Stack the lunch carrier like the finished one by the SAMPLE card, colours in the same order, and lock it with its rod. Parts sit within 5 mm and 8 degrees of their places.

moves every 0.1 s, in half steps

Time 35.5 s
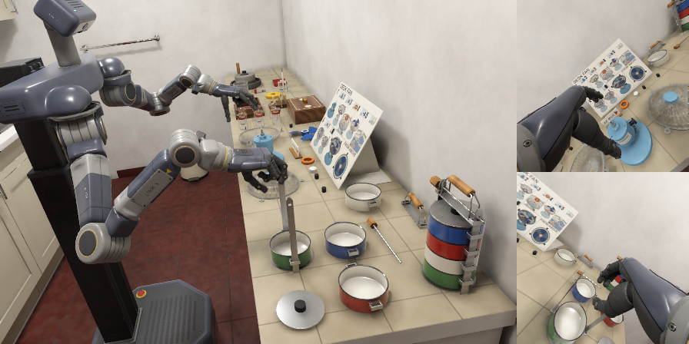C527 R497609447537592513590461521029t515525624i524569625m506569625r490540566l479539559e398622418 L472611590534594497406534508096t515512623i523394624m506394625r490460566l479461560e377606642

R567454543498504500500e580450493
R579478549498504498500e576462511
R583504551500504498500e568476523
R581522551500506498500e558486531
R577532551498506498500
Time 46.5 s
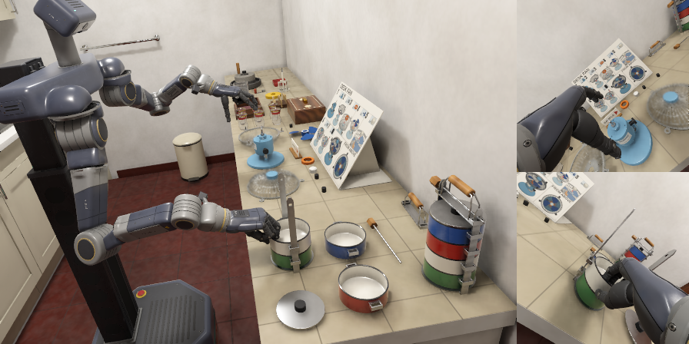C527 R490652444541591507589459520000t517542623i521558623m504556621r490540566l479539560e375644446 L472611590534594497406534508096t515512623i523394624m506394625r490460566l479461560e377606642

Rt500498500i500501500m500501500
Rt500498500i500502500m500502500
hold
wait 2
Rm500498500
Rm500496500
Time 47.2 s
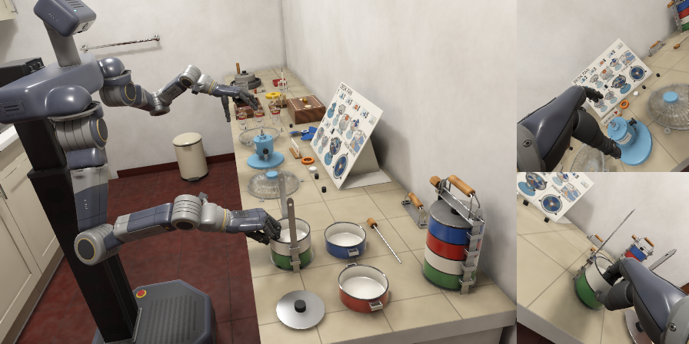C527 R490652444541591507589459519005t517539624i521561624m504558621r490540566l479539560e375644446 L472611590534594497406534508096t515512623i523394624m506394625r490460566l479461560e377606642

hold
Ri500498500
Ri500496500m501497499
Ri500495500
R498500498
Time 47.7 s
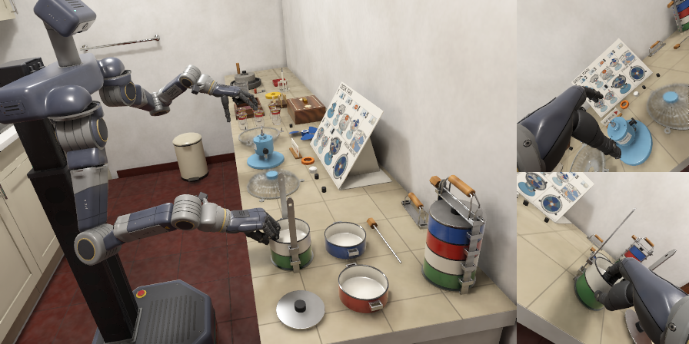C527 R490652444541591507589459519003t517539624i521558624m504555622r490540566l479539560e375644446 L472611590534594497406534508096t515512623i523394624m506394625r490460566l479461560e377606642

Ri500497499
Rm500498498
R498500500i500497498
hold
R498496500t500500499i499499499m499500499
R498472500t499487500i500508501m500510502
R498442498t498485499i501512501m500514503
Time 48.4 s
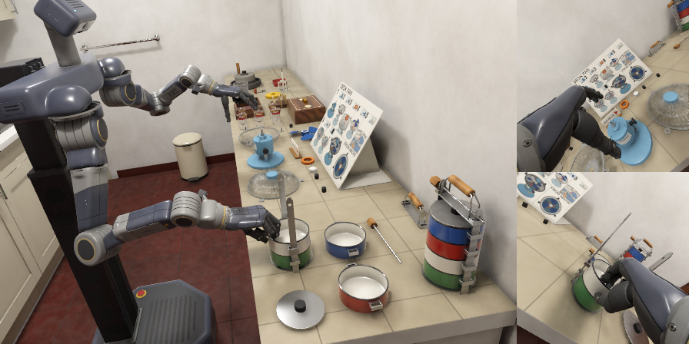C527 R490648444541591507589459519013t517532624i521561624m504560622r490540566l479539560e376643445 L472611590534594497406534508096t515512623i523394624m506394625r490460566l479461560e377606642

R492420492500502500500t498487500i502511502m502513504
R482418480500502502500t499495501e511474446
R461452457500502504500i502502501e490482466
R445490433500504504500t500501501m501500501e476502504
R449508419500506506500e490514524
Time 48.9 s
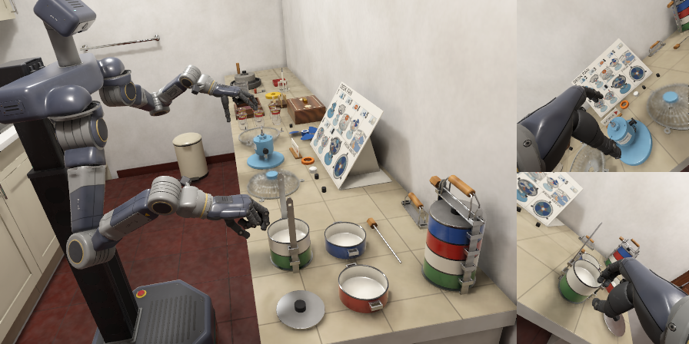C527 R481636432539592505591461517030t515524625i524569625m506569625r490540566l479539560e375640437 L472611590534594497406534508096t515512623i523394624m506394625r490460566l479461560e377606642

R469516414500506508500e512510518
R513518424500506508500e532492484
R555516433500506508500
R579512445500506508500
R591508459500508506500
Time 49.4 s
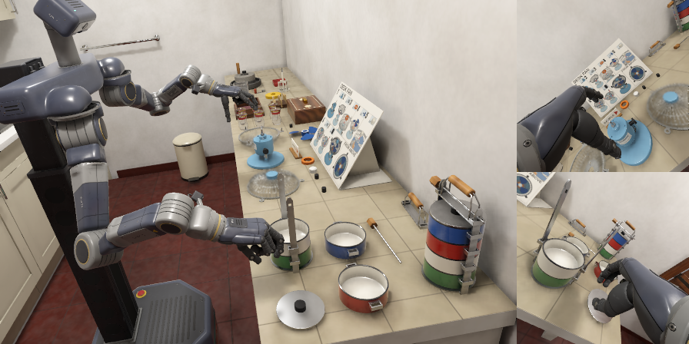C527 R492640413531595504594469511030t515524625i524569625m506569625r490540566l479539560e384635430 L472611590534594497406534508096t515512623i523394624m506394625r490460566l479461560e377606642

R596506469498506504500
R598506475498506504500
R600506477498506504500
R598506475498506504500
R594510475498506502500e582440489
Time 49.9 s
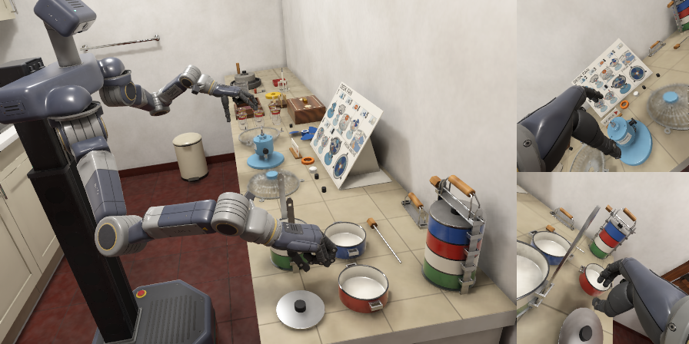C527 R519643406526596503596474507030t515524625i524569625m506569625r490540566l479539560e406621421 L472611590534594497406534508096t515512623i523394624m506394625r490460566l479461560e377606642

R584516479498506502500
R552528487
R518538496
R500526498
R498508500
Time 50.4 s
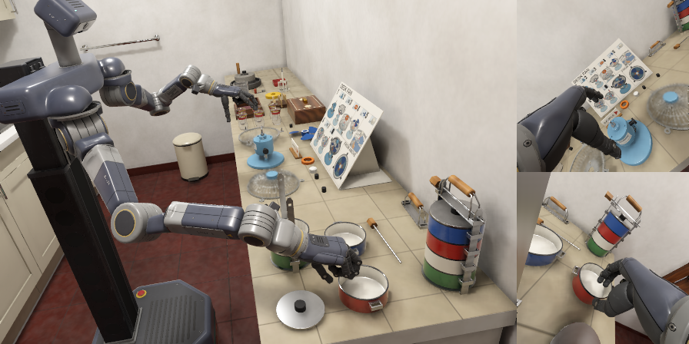C527 R528650403525597502597475505030t515524625i524569625m506569625r490540566l479539560e417615423 L472611590534594497406534508096t515512623i523394624m506394625r490460566l479461560e377606642

hold
hold
hold
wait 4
R496520502t500506500i500495500m500495500
R494544502
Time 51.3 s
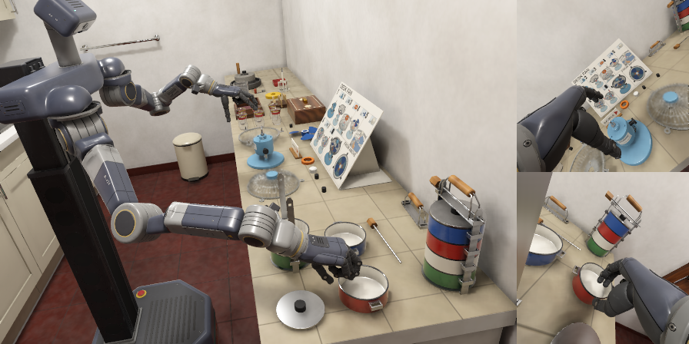C527 R528652404526597501597474505028t515525625i524568625m506568625r490540566l479539560e417615423 L472611590534594497406534508096t515512623i523394624m506394625r490460566l479461560e377606642

R496552502i500495500
R498546502t500506498i499497499m500497499l500500499
R496532500t499501500i500499500m500499500l501500500
R498518500
R498506502
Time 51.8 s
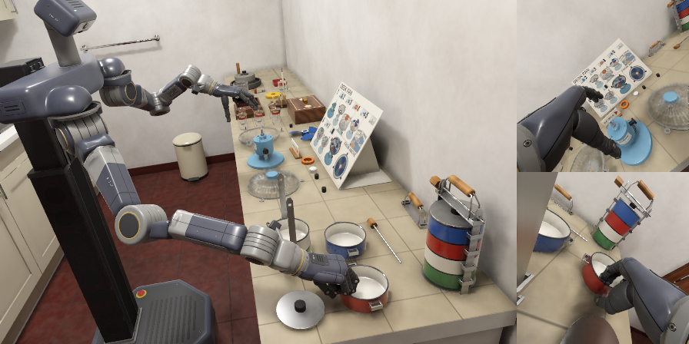C527 R528663404526597501597474505017t515531624i524563625m506563625r490540566l479539559e417618426 L472611590534594497406534508096t515512623i523394624m506394625r490460566l479461560e377606642

Rt500499500
hold
R498500500
hold
hold
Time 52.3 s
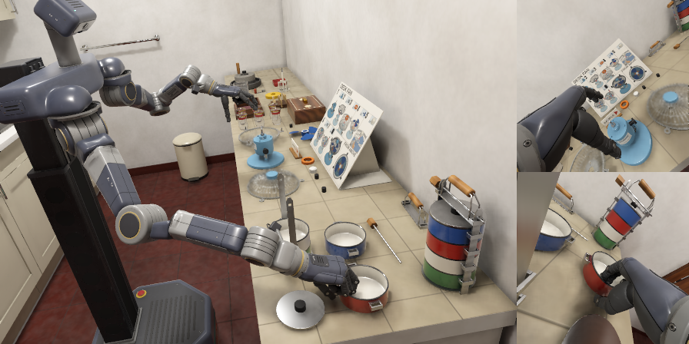C527 R528663404526597501597474505018t515530624i524564625m506563625r490540566l479539560e417618427 L472611590534594497406534508096t515512623i523394624m506394625r490460566l479461560e377606642

Rt501507500i497496500m498496500
Rt502514497i497491497m498491496
Rt502514497
Rt502515496i499491497m500492496
Rt502514496i500491497m500492496
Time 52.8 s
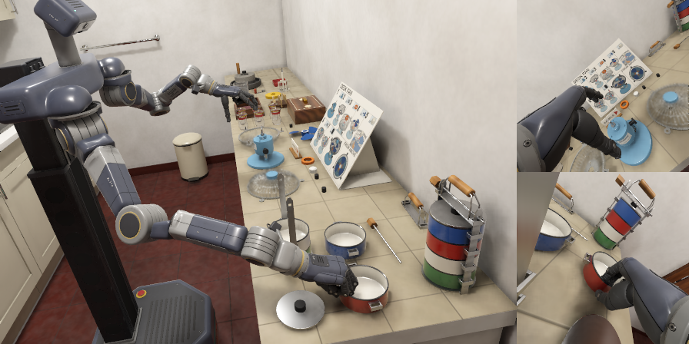C527 R528663404526597501597474505000t517541623i521556623m504557623r490540566l479539560e417618427 L472611590534594497406534508096t515512623i523394624m506394625r490460566l479461560e377606642

Rt502515495
Rt502518492i500492496
Rt502521490m501493496
Rt501521490
Rt501521490i499491496
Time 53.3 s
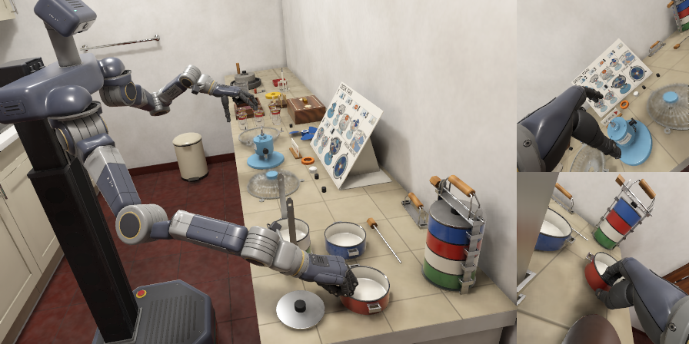C527 R528663404525597501597475505000t517543623i522557623m505556623r490540566l479539560e417618427 L472611590534594497406534508096t515512623i523394624m506394625r490460566l479461560e377606642

hold
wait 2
R498468500
R496436500
R488412496500498498500e488482474
R478402490e482480468
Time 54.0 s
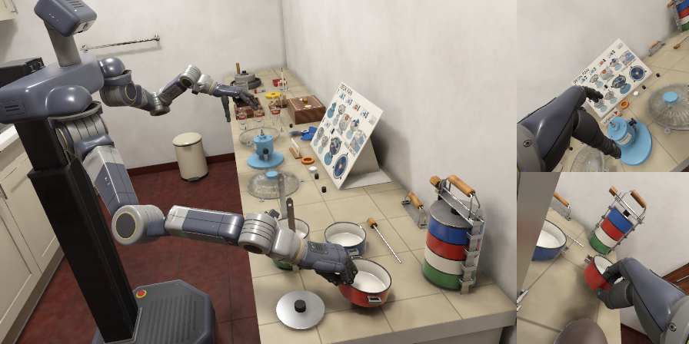C527 R527652403526597501596474506000t517544622i523558624m505557623r490540566l479539560e416616423 L472611590534594497406534508096t515512623i523394624m506394625r490460566l479461560e377606642

R468400482502500496500
R462404479
R458404483500498496500
R456404491500498496500
R456406507500498496500e478486478
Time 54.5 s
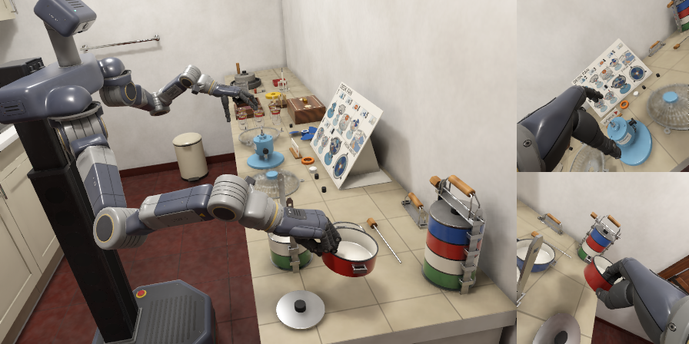C527 R517626399529596502596471506000t517544622i523558624m505557623r490540566l479539560e409612416 L472611590534594497406534508096t515512623i523394624m506394625r490460566l479461560e377606642

R456410523500498496500e478488480
R455414541500498496500e480492484
R457418553500500496500e484494488
R459426563502500496500e490496492
R461432569502498496500e496494494
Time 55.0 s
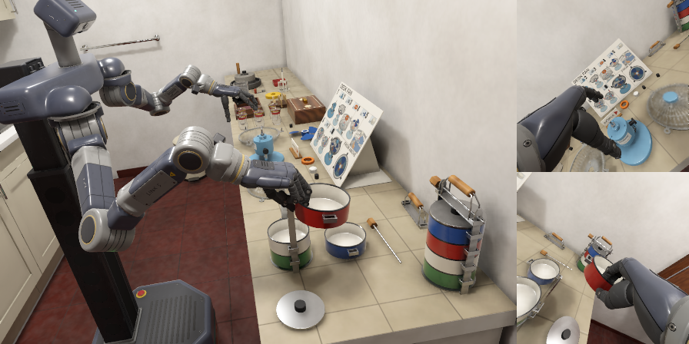C527 R506603410532595502594468507000t517544622i523558624m505557623r490540566l479539560e404610412 L472611590534594497406534508096t515512623i523394624m506394625r490460566l479461560e377606642

R461436573500498496500e500492496
R463438577500498496500e504488496
R463442581
R461452583500498496500
R461478583
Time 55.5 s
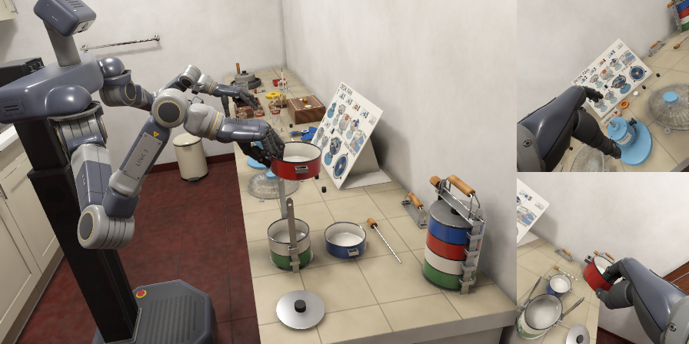C527 R495587431536593502593464508000t517544622i523558624m505557623r490540566l479539560e405608411 L472611590534594497406534508096t515512623i523394624m506394625r490460566l479461560e377606642

R463510579502500496500
R473550558e478550522
R484576532500498498500e462564529
R492570512e464558530
R496550504e472540522
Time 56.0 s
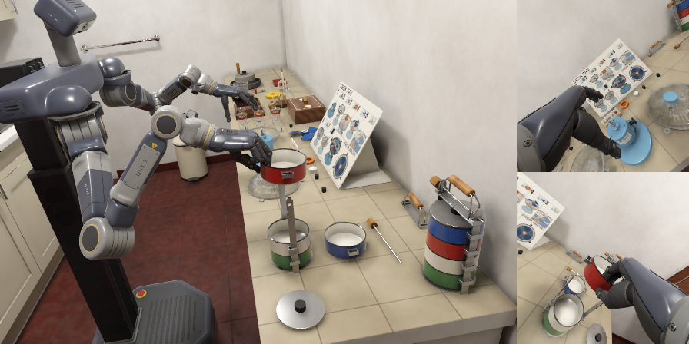C527 R490601444537593503592462508000t517544622i523558624m505557623r490540566l479539560e399620417 L472611590534594497406534508096t515512623i523394624m506394625r490460566l479461560e377606642

R498526500
R498508500
hold
hold
R496502498500498496500
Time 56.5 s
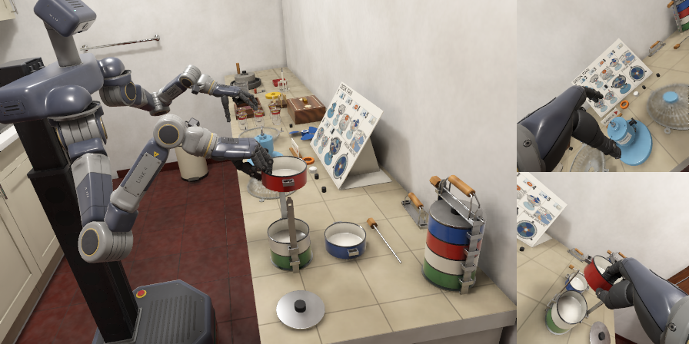C527 R490604444537593503592463508000t517544622i523558624m505557623r490540566l479539560e397623419 L472611590534594497406534508096t515512623i523394624m506394625r490460566l479461560e377606642

R494508496500498492500
R492514496500496490500
R494520496500496490500
R496530500500498492500
R496538500
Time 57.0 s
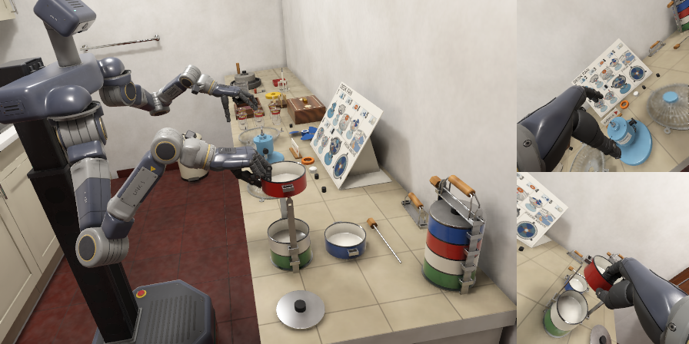C527 R489610444544590504589456511000t517544622i523558624m505557623r490540566l479539560e390630425 L472611590534594497406534508096t515512623i523394624m506394625r490460566l479461560e377606642

R498540500
R498542500
R496550502
R496560500
R498570500e469528546
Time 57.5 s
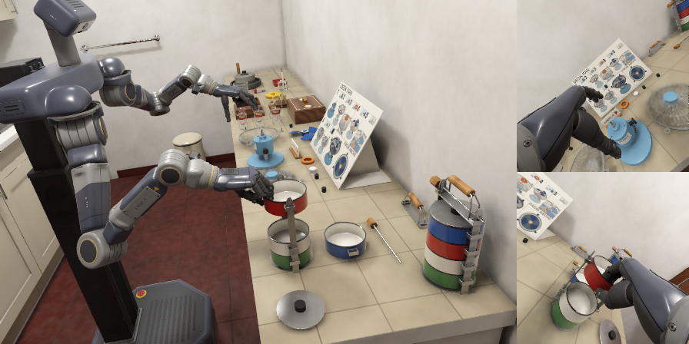C527 R489624444544590504589456511000t517544622i523558624m505557623r490540566l479539560e383639435 L472611590534594497406534508096t515512623i523394624m506394625r490460566l479461560e377606642

R498576500
R496564500
R496548500
R496534500
R496524500
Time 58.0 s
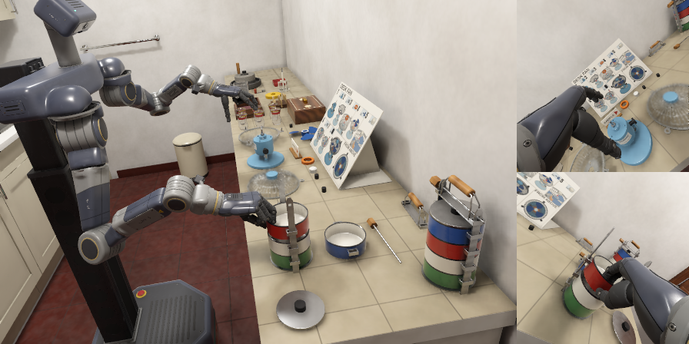C527 R489640444544590504589455511000t517545622i523559624m505558623r490540566l479539560e377644447 L472611590534594497406534508096t515512623i523394624m506394625r490460566l479461560e377606642

R496512500
hold
hold
hold
R498498498500500502500
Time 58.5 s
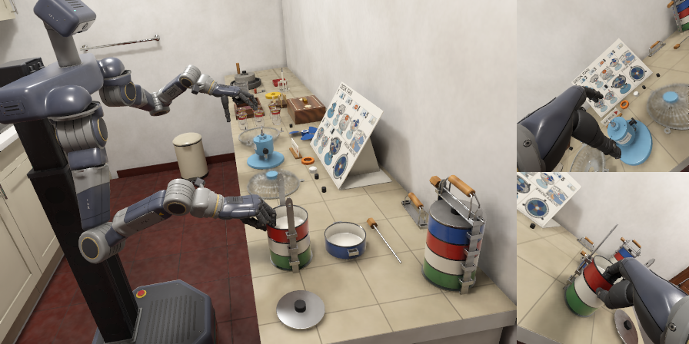C527 R489642444544590504589456511000t518545622i523559624m505558623r490540566l479539560e376645449 L472611590534594497406534508096t515512623i523394624m506394625r490460566l479461560e377606642

R496498498498500504500
R496498498498500506500
R496498500500500506500
hold
hold
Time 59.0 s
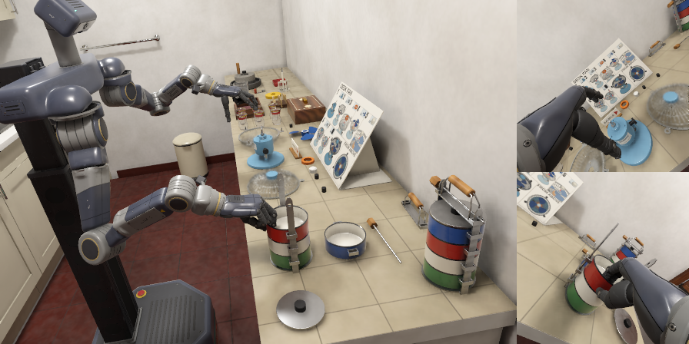C527 R488642444540592503591460511000t518545622i523559624m505558623r490540566l479539560e378644446 L472611590534594497406534508096t515512623i523394624m506394625r490460566l479461560e377606642

hold
R496500500500500500500t500512494i499492497m500494497
Rt500503499i500498500m500499500
Rt500499500i500501500m500501500
Rt500497500i500502500m500502500
R498500500
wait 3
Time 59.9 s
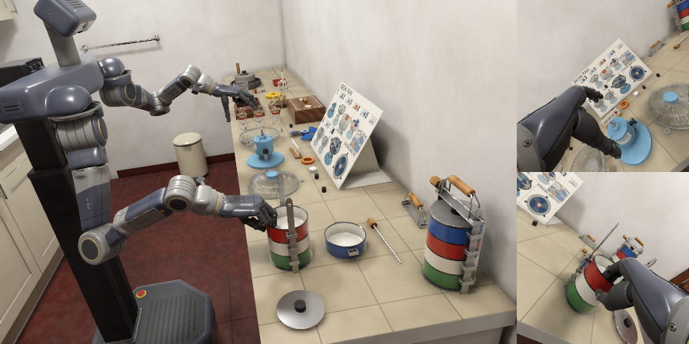C527 R488642444540592503591460511004t518542622i523562624m505561624r490540566l479539560e378644446 L472611590534594497406534508096t515512623i523394624m506394625r490460566l479461560e377606642

R498470500t499490501i500506500m500507500
R498440500t498485502i500509501m501510501
R502418498500502500500t498486502i501509501e533466432
R510408496500506500500t499491501i501503500m501502501
R528416494500516502500i501499500m501500501
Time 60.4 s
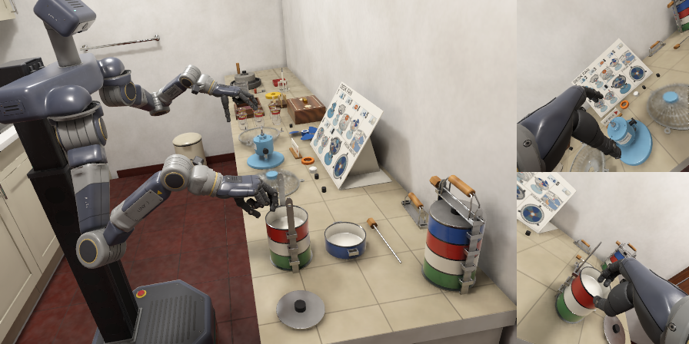C527 R489625443540592502591460509028t515527624i524571625m506570625r490540566l479539560e385637433 L472611590534594497406534508096t515512623i523394624m506394625r490460566l479461560e377606642

R550434491502526502500i500498500
R562454489502532500500t500498500
R564472491502534500500
R560480499502536502500
R558482505500536502500e576462505
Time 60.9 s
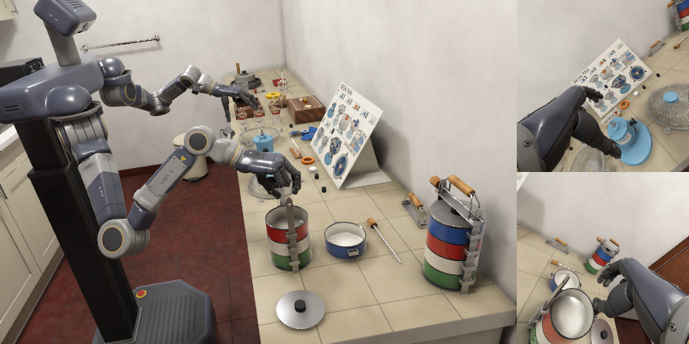C527 R506614441536593492591463481030t515524624i524569625m506569625r490540566l479539560e407626426 L472611590534594497406534508096t515512623i523394624m506394625r490460566l479461560e377606642

R556484515500534500500e576460511
R554484525500534500500e576460523
R552484533502536502500
R551486539502536502500
R549502545500534500500
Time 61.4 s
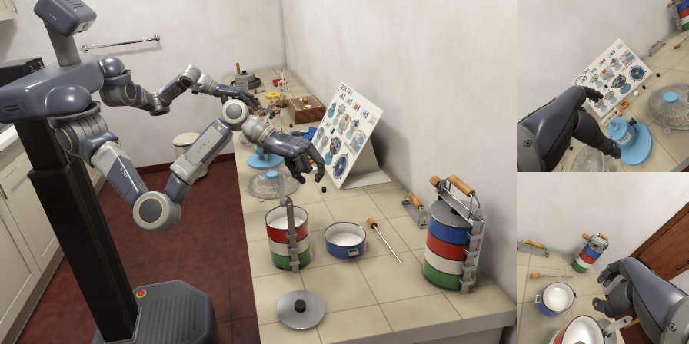C527 R521610448530594482580465452030t515524624i524569625m506569625r490540566l479539560e428614434 L472611590534594497406534508096t515512623i523394624m506394625r490460566l479461560e377606642

R547520547500534500500
R539550539500528500500
R528578530500522500500e519504544
R516594520500516500500e502516532
R510598512502508500500e492526524
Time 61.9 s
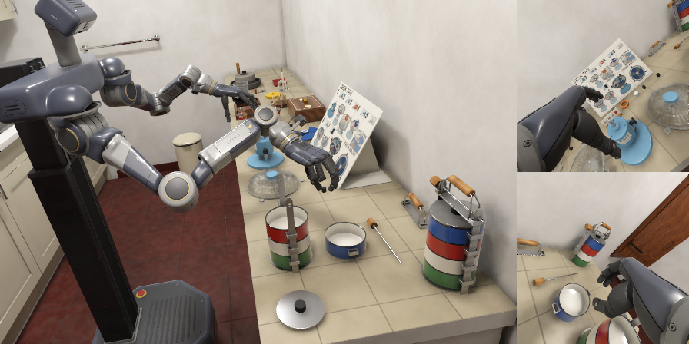C527 R531626458524594475566465433030t515524624i524569625m506569625r490540566l479539560e437612448 L472611590534594497406534508096t515512623i523394624m506394625r490460566l479461560e377606642

R504598506502504500500e486530518
R500592502e486528514
R500574500
R498552498500500500500
R498526498
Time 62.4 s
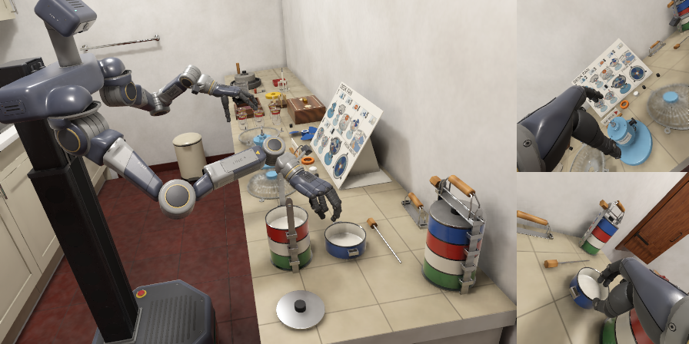C527 R532649459523594475565466432030t515524624i524569625m506569625r490540566l479539560e433619451 L472611590534594497406534508096t515512623i523394624m506394625r490460566l479461560e377606642

R498506500
hold
hold
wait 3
R498498496
hold
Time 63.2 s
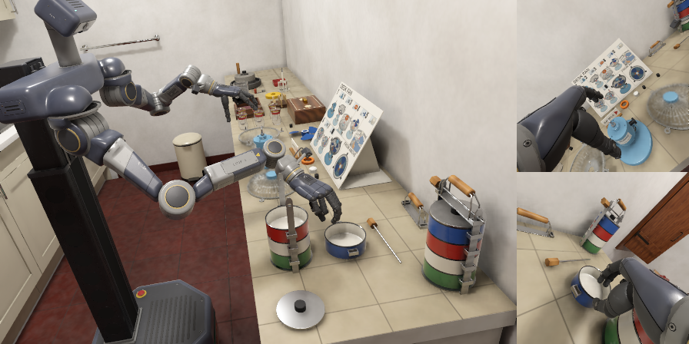C527 R532650458523594475565466432030t515524624i524569625m506569625r490540566l479539560e433619451 L472611590534594497406534508096t515512623i523394624m506394625r490460566l479461560e377606642

R498500498
hold
hold
R496522500t500503500i500496500m500496500
R494546500t500504500m500495500
R494552502i500495500m500495500
